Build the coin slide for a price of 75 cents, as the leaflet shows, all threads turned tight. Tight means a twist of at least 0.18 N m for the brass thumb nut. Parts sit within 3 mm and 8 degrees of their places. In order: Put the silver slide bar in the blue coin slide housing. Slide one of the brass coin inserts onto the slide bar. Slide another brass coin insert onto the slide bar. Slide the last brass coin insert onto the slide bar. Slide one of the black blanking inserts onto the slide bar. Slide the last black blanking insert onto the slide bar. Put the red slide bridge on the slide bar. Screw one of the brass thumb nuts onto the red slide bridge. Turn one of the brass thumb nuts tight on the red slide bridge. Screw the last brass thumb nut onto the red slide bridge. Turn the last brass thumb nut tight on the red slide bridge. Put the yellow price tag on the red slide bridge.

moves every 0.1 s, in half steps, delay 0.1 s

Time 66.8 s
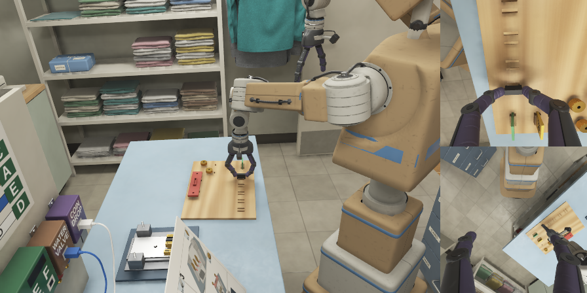C530 R570597536500600500425500433126t500426646i500574647e623526549 L509687522500600500400500506028t500522646i500478646e515590475

L502468497t500487495i500519493
L496446485t500487496
L483432464
L468438443500498500500
L456456422
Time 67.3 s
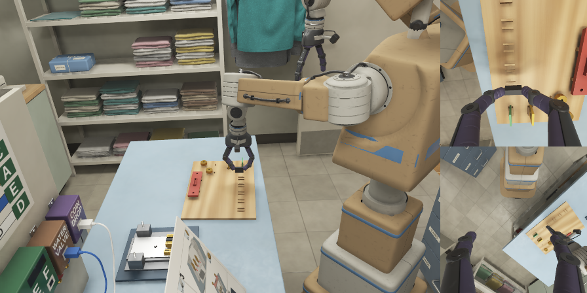C530 R570597537500600500425500433126t500426646i500574647e623526549 L506676517499600501400499506027t500521646i500478646e508584470

L451478412498498499500
L447490407
L449496411498498499500e465488423
L449496411
L449496411498498499500
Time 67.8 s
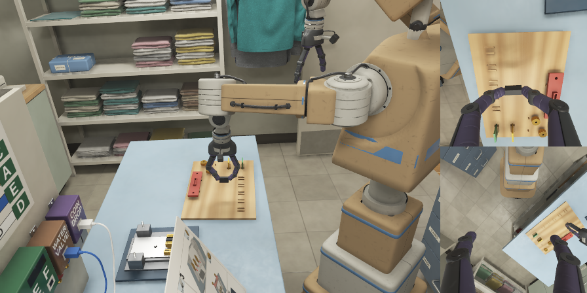C530 R570598536500600500425500433126t500426646i500574647e623526549 L491672494499600501400499504027t500521646i500478646e494578447

L449496411
L449498411
L449498411499498502500
L449496411
L449496411500498500500
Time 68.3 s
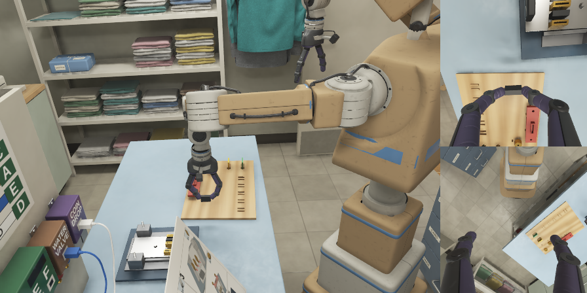C530 R570597536500600500425500433126t500426646i500574647e623526549 L476672469500600500400500503027t500521646i500478646e489577425

L451498412
L447498410499498502500
L447498410499498502500e508492455
L449498411
L452506417499498502500
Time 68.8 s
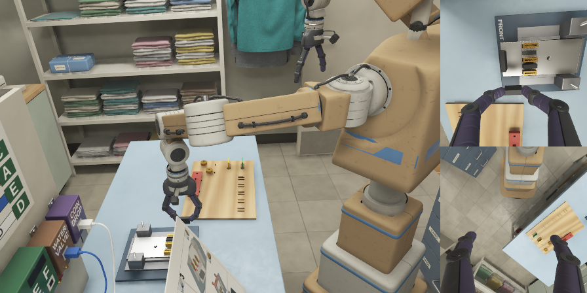C530 R570597536500600500425500433126t500426646i500574647e623526549 L463672447500600501400500501027t500521646i500478646e490576408

L458520426
L471530447
L488532475
L500522493
L504508501
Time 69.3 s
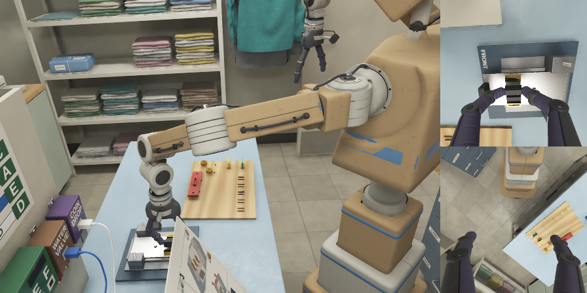C530 R570597536500600500425500433126t500426646i500574647e623526549 L453680431500600500400500501027t500521646i500478646e491579404

L504498501500498500500
hold
L503496499
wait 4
L503496502
hold
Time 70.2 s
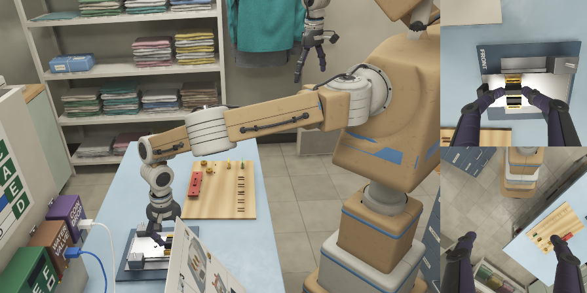C530 R570597536500600500425500433126t500426646i500574647e623526549 L453680431500600500400500500027t500521646i500478646e491580405

hold
hold
L504502501500504500500
L504508501
L503510499
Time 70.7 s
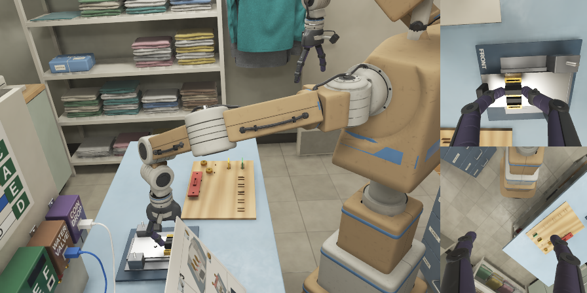C530 R570597536500600500425500433126t500426646i500574647e623526549 L453681431500600500400500501027t500521646i500478646e491580406

L503508499502502501500
L504508501
L504506501
L504506501
L503504499
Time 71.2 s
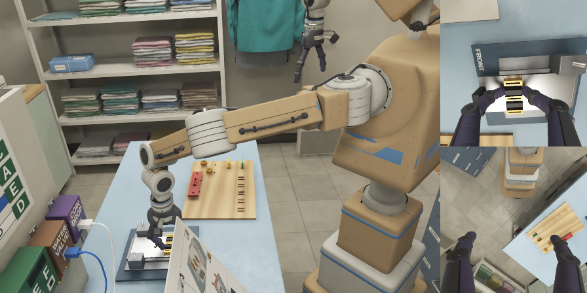C530 R570597536500600500425500433126t500426646i500574647e623526549 L453684431500600501400500502027t500521646i500478646e491582406

hold
hold
Lt500490497i500514496
Lt500497499i500505499
Lt500501500i500499500
Lt500503500i500497500
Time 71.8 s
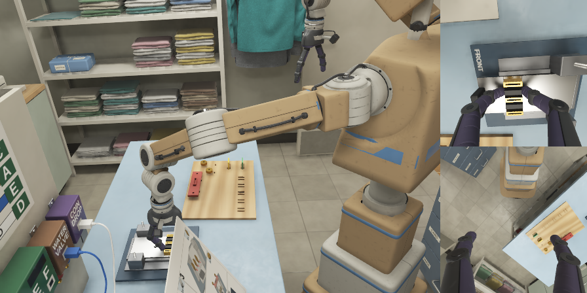C530 R570597536500600500425500433126t500426646i500574647e623526549 L453685431500600501400500502027t500521646i500478646e491582407

Lt500505500i500495500
L504498501t500507500i500494500
Lt500507500i500494500
Lt500506501i500494501
L504496498i500495501
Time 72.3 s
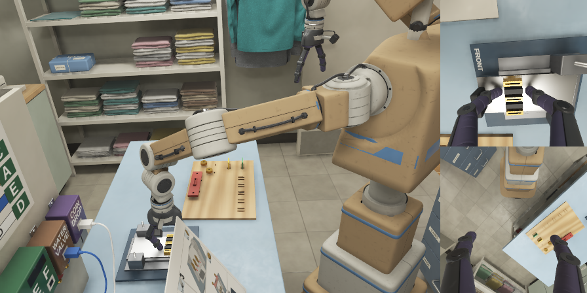C530 R570597536500600500425500433126t500426646i500574647e623526549 L453685432500600501400500502040t500529646i500473646e491582407

L504484498t500501500i500495501
L506470499t500501500i500497501
L504452501t500496499i500505499
L503440499t500491498i500513497
L503436499t500486497i500520495
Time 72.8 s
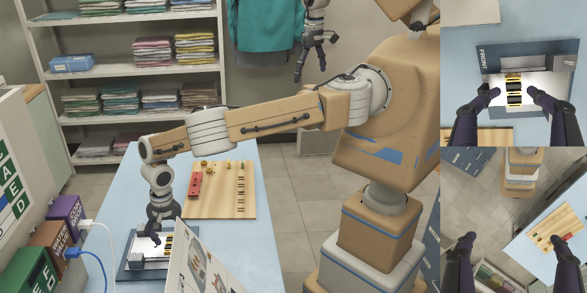C530 R570597536500600500425500433126t500426646i500574647e623526549 L453678431499600501400499502042t500530646i500472646e491580404

L504444501498500499500t500501501i500497501
L504464501
Lt500508502i500488503
L503496499
hold
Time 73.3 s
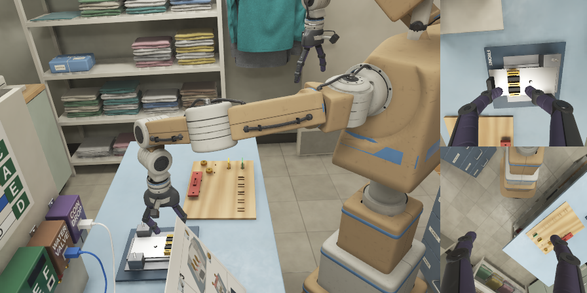C530 R570597536500600500425500433126t500426646i500574647e623526549 L453669431500600500400500502040t500528646i500473647e492575401

B500500499
B500501493
B502502481
B503502468
B504502456
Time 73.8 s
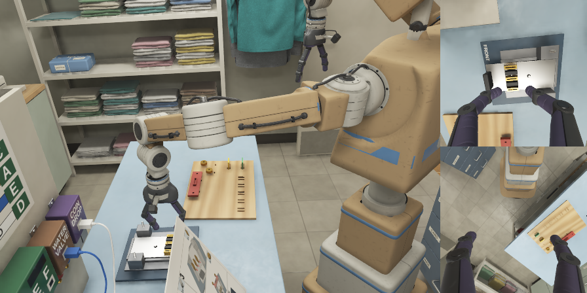C530 R572597538500600500423500436126t500426646i500574647e625526549 L451669437500600501400500506041t500529646i500472647e490575405

B505503446
B506504438
B507504431
B507505427
B507505425
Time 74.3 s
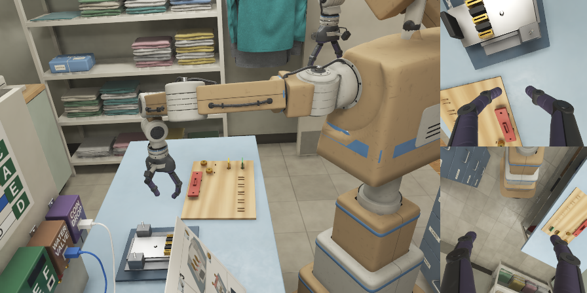C530 R587597548500600500411500455126t500426646i500574647e640526547 L446669477500600500404500529041t500529646i500472647e477575434

B507504425
B507504430
B507504435
B506504443
B504503453
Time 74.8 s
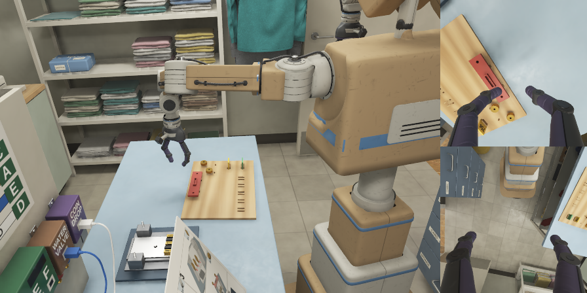C530 R606597555500600500402500481126t500426646i500574647e657526539 L452669524500600500415500553041t500529646i500472647e470575475

L502496497 B503502464
B502501476
B501501490
hold
hold
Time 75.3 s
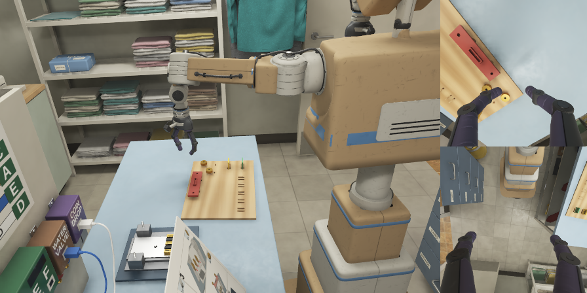C530 R613597556500600500400500490126t500426646i500574647e664526534 L457669540500600500421500561041t500529646i500472647e470575493

hold
hold
L509496482500492500500
L516496462500482500500
L522496445500472500500
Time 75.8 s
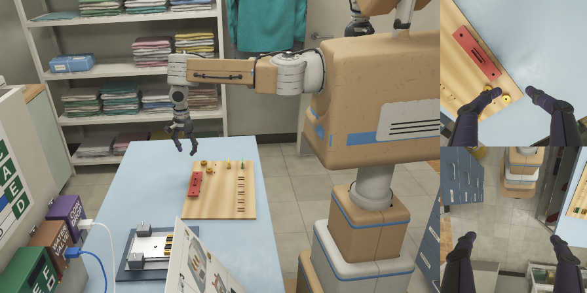C530 R613598556500600500400500490126t500426646i500574647e664526534 L457669537500600500418500557041t500529646i500472647e470575491

L525502437500466500500
L519524453500462500500
L512546472501462498500
L513542470501464498500
L518528455500464500500
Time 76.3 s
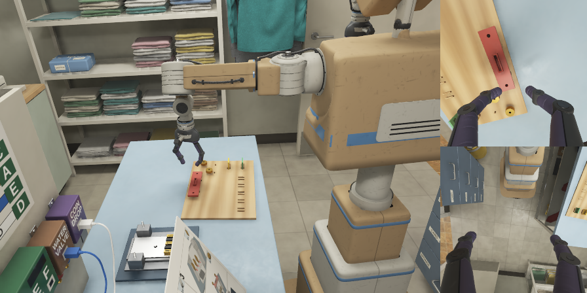C530 R613598556500600500400500490126t500426646i500574647e663526534 L461676526500600500404500527041t500529646i500472647e467577480

L523510443500470500500
L524502442501476498500
L518506459501486498500
L509512479
L503510492
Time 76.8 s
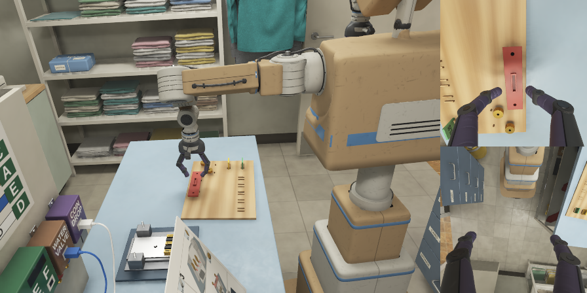C530 R613597555500600500400500490126t500426646i500574647e664526534 L466680514500600501400500506041t500529646i500472647e466578469

hold
L503496499500500500500
hold
hold
hold
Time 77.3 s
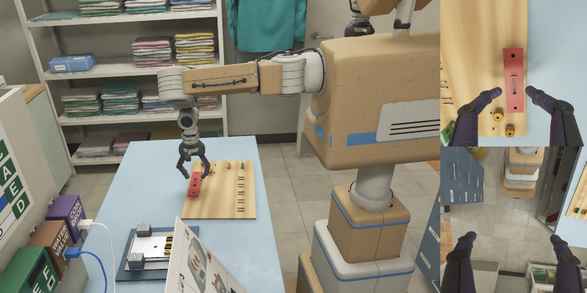C530 R613597556500600500400500490126t500426646i500574647e663526534 L466681513500600501400500506041t500529646i500472647e466578469

hold
hold
hold
L503498499
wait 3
L499506497t500504500i500496500
L498518499
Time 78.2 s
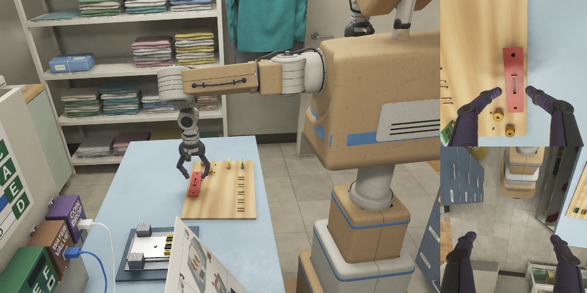C530 R613597556500600500400500490126t500426646i500574647e663526534 L466682514500600501400500506041t500529646i500472647e466578470

L499522497499500502500
L501522498
L503520499
L503516499500500500500
L502508497
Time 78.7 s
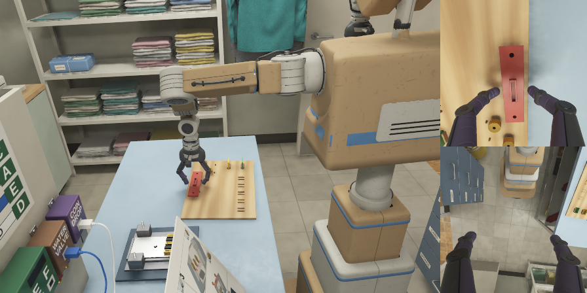C530 R613597556500600500400500490126t500426646i500574647e663526534 L466688514500600500400500506048t500533646i500468647e466580474

hold
hold
hold
Lt500495500i500505500
hold
Lt500495500i500505500
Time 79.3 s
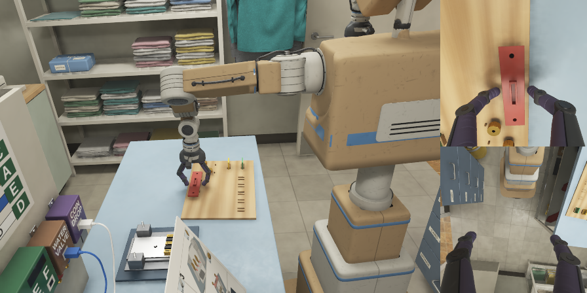C530 R613597556500600500400500490126t500426646i500574647e663526534 L466689514500600500400500506045t500531646i500470647e466581474

Lt500495500i500505500
Lt500495500i500505500
Lt500495500i500505500
Lt500497499i500505499
Lt500491497i500515496
Lt500485494i500523491
Lt500483494i500525491
L502486497t500482494i500525490
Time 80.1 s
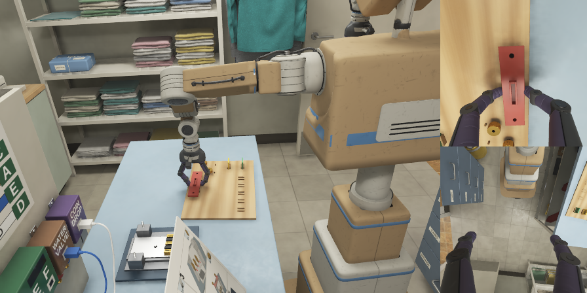C530 R613597556500600500400500490126t500426646i500574647e663526534 L466689514500600500400500506033t500524646i500476647e466581474

L502466497t500483494
L496444488
L488428468500498500500
L478432442
L468452421
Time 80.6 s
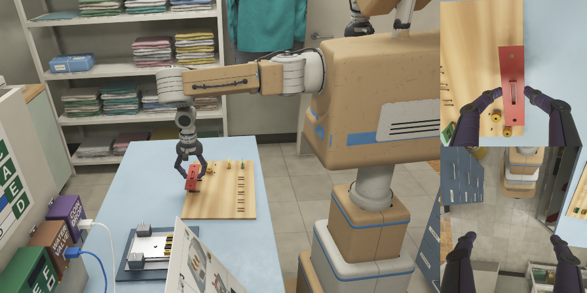C530 R613598556500600500400500490126t500426646i500574647e663526534 L464679511500600500400500505032t500524646i500476646e466578466

Re493502500 L463474408498498499500e515502416
L460486401
L458492400500498500500
L458492400
L460492401499498502500
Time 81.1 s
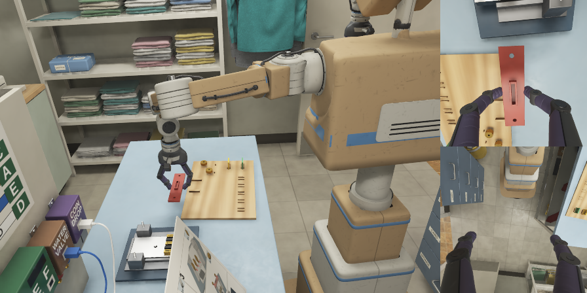C530 R613597555500600500400500490126t500426646i500574647e663526535 L452672484500600500400500504032t500524646i500476646e470577443

L458492400e522492452
L457492402500498500500e521498458
L459492403
L458492400499498502500
L460492401
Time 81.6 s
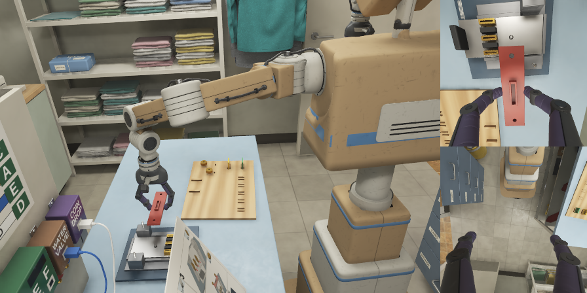C530 R613598555500600500400500490126t500426646i500574647e663527535 L441671460501600500400501503032t500524646i500476646e477574429

L463494408499498502500
L466496415
L474500435
L486510464
L496510488
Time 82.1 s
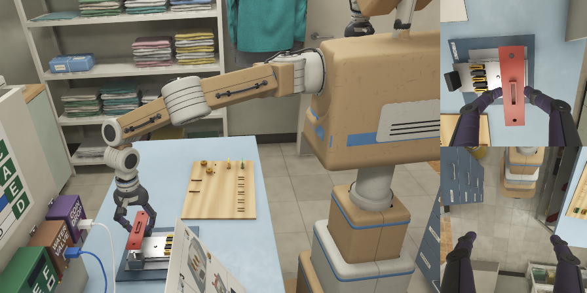C530 R613597555500600500400500490126t500426646i500574647e663527535 L431671436500600500400500501032t500524646i500476646e477572428

hold
L503498499
hold
hold
hold
L502504497500498500500
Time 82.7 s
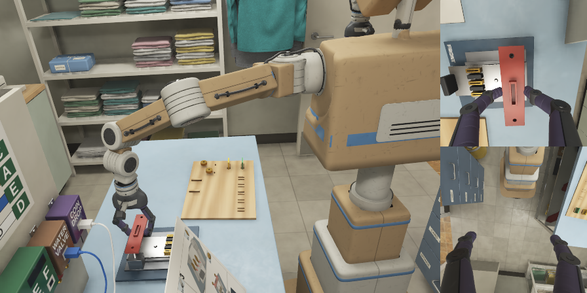C530 R613598555500600500400500490126t500426646i500574647e663527535 L430673435500600499400500501032t500524646i500476646e477574429

L502510497
L501508498500498500500
L503506499
L504506498
L504508498
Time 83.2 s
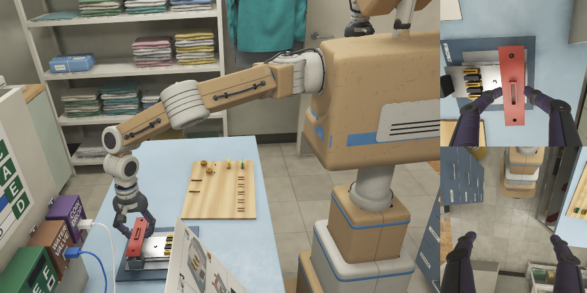C530 R613598556500600500400500490126t500426646i500574647e663527535 L430676435500600499400500500032t500524646i500476646e476575430

L503510499
L503510499
L503508499
L503506499
L504504498
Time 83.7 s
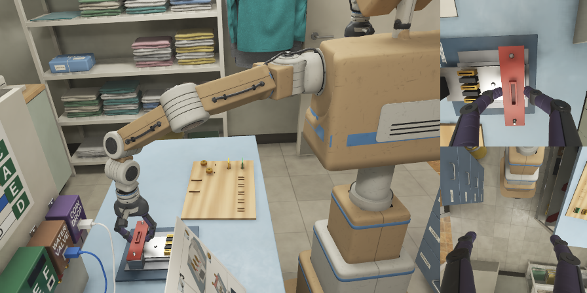C530 R613597556500600500400500490126t500426646i500574647e663527535 L430680435500600499400500500032t500524646i500476646e476578431

hold
L501498498
hold
hold
hold
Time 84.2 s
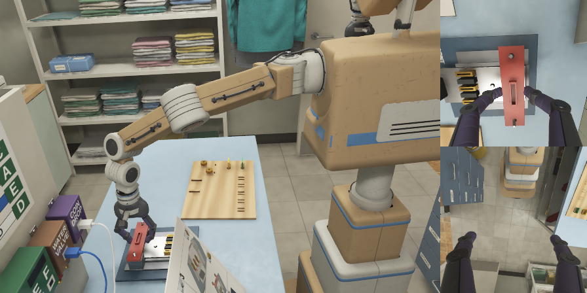C530 R613598556500600500400500490126t500426646i500574647e663527535 L430681435500600499400500500032t500524646i500476646e476578431

Lt500491497i500513496
Lt500501500i500501500
Lt500502500i500498500
Lt500504500i500496500
Lt500507500i500493500
Lt500507500i500493500
Li500496500
Lt500502500
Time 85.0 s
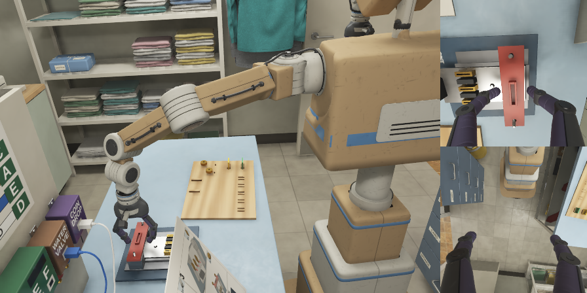C530 R613598555500600500400500490126t500426646i500574647e663527535 L430681435500600499400500500048t500532646i500468647e475578431

L506486499502498501500
L506466502502496501500
L511456517500488500500e506486487
L524458540500474500500
L533468563500466500500
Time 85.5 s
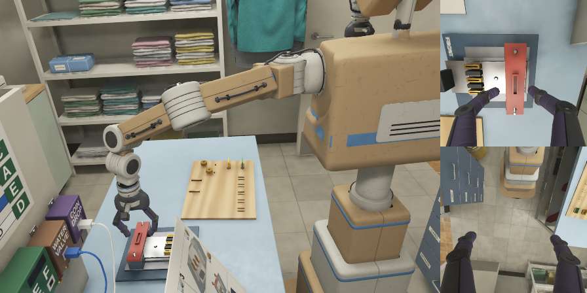C530 R613598555500600500400500490126t500426646i500574647e663527535 L431674438500600500400500493050t500533646i500467647e477576428

L538478573500464500500
L540490580501462498500
L540496580501462498500
L540498577501462498500e487504523
L542498578501462498500
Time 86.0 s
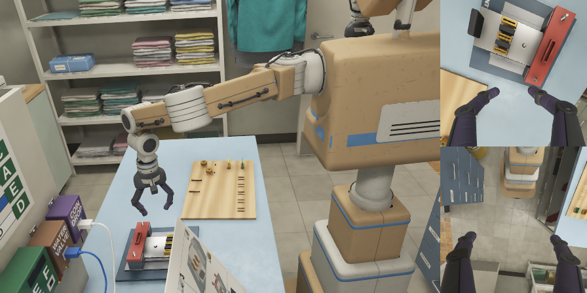C530 R613598556500600500400500490126t500426646i500574647e663527534 L441671459499600499409499459050t500533646i500467647e478577427

L542496578500462500500e478498536
L540496580500462500500e476498544
L542498578501462498500
L542498578503462499500
L540496577503462499500
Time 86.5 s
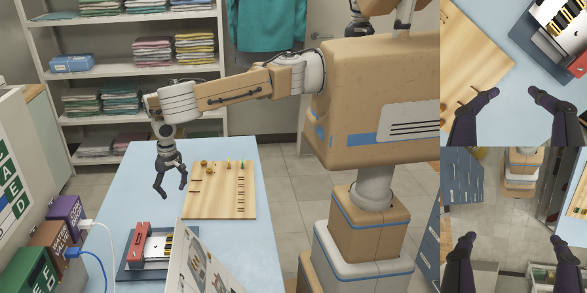C530 R613598556500600500400500490126t500426646i500574647e663527535 L451671478499600499426499432050t500533646i500467647e473577437

L542496578501462498500
L542496578501462498500
L540498577500462500500
L540498580500462500500
L540496577500462500500
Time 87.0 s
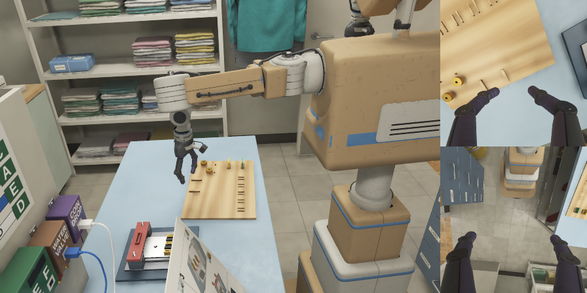C530 R613597556500600500400500490126t500426646i500574647e663527535 L462671500500600499455499411050t500533646i500467647e467577454

L542496578503462499500
L542496578503462499500
L540500577500462500500
L540508577500462500500e510496593
L535522569502464501500
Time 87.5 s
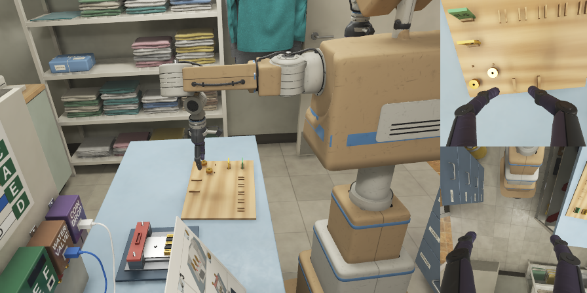C530 R613597556500600500400500490126t500426646i500574647e663526534 L473672524500600499492499400050t500533646i500467647e466577476

L528538555502468501500
L519544532501478498500
L510540514503490499500
L504526501
L502508497502500501500
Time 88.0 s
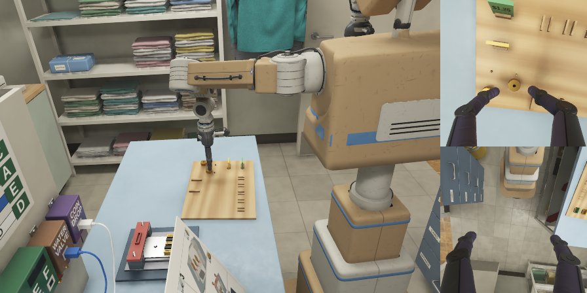C530 R613597556500600500400500490126t500426646i500574647e663526535 L478682535500600499512499401050t500533646i500467647e470580492

L502498497
hold
hold
L501496498
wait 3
L502504497t500496500i500505500
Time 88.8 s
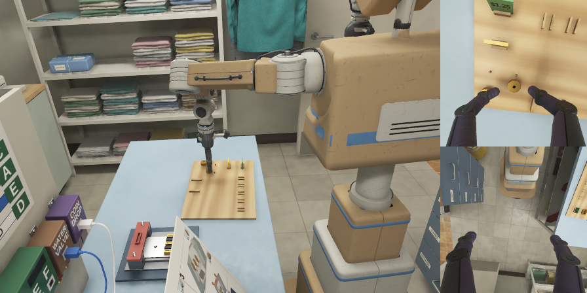C530 R613597556500600500400500490126t500426646i500574647e663526535 L478683535500600500512500401050t500533646i500467647e470580492

L501512496
L499514497t500495500i500505500
L499514497i500505499
L502514497t500490498i500514496
L504512498t500497500i500505499
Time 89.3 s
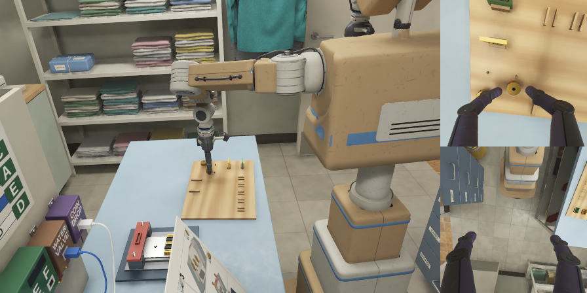C530 R613597556500600500400500490126t500426646i500574647e663526535 L478687534500600500512500401040t500528646i500473646e471582493

L502506497t500501501i500497501
hold
L501496498
Lt500501500
Lt500494500i500505500
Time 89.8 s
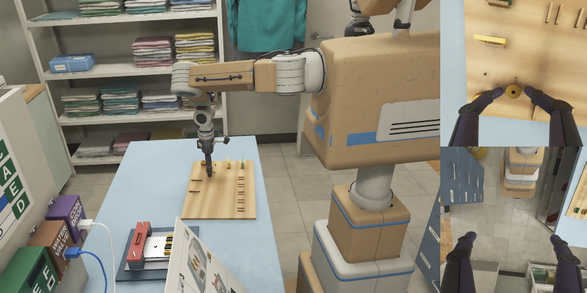C530 R613597556500600500400500490126t500426646i500574647e663526535 L478689534500600500512500401037t500527646i500474646e471583494

Li500505500
hold
Lt500494500i500505500
Lt500494500i500505500
Lt500494500i500505500
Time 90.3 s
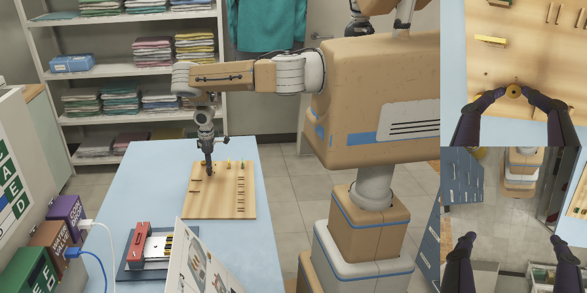C530 R613597556500600500400500490126t500426646i500574647e663526535 L478689534500600500512500401026t500521646i500478646e471583494

Lt500498499i500501499
Lt500489495i500516494
Lt500479489i500531485
Lt500473486i500539478
L504494498
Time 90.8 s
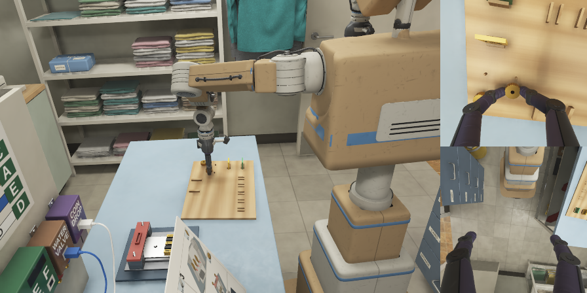C530 R613597556500600500400500490126t500426646i500574647e663526535 L478689534500600500512500401020t500517646i500480646e471583494

L502478497500496500500i500539478
L499458494500488500500
L493448481500478500500
L484444466500470500500
L476456450500466500500
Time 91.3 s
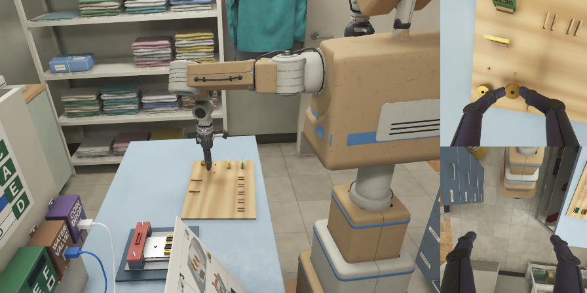C530 R613597556500600500400500490126t500426646i500574647e663526535 L477682533500600500521500402019t500516645i500481646e469580489

L471470440500464500500
L467482435500462500500
L465488433497462501500
L465486431497462501500
L467484435500464500500
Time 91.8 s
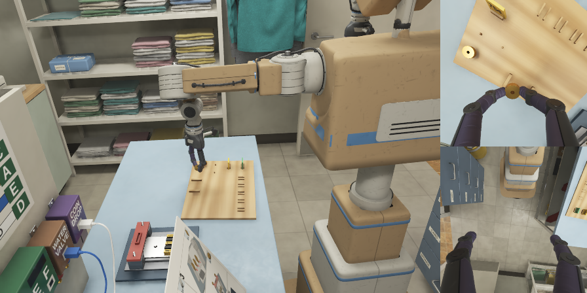C530 R613597555500600500400500490126t500426646i500574647e663526535 L469675519500600500550500414019t500516645i500481646e466577471

L466484432500464500500
L466482432500462500500e508500438
L465482433500462500500e511504440
L465484433499462502500e513506444
L466484432499462502500e513502448
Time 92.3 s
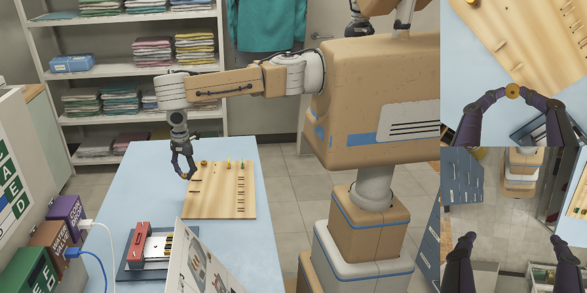C530 R613597555500600500400500490126t500426646i500574647e663527534 L458671499500600500579500439019t500516645i500481646e467577453

L466484432500462500500e511492455
L465484433500464500500e515486460
L465482433499464502500e514490464
L465482433499464502500e512484467
L466482432499462502500e512478474
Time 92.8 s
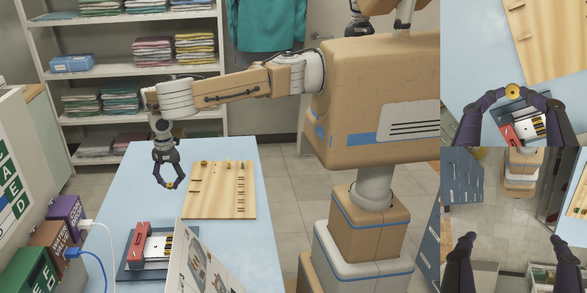C530 R613598555500600500400500490126t500426646i500574647e663526535 L449668483500600500594500467019t500516645i500481646e471575439

L465484433500462500500
L465484433500462500500
L466488432499464502500
L466494432499464502500
L467496435499466502500
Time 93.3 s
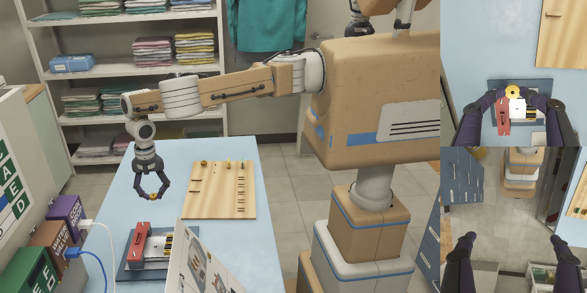C530 R613598555500600500400500490126t500426646i500574647e663526535 L438664463500600500600500506019t500516645i500481646e475572432

L469498441499470502500
L481506461501484503500
L491512477
L498508489500500500500
hold
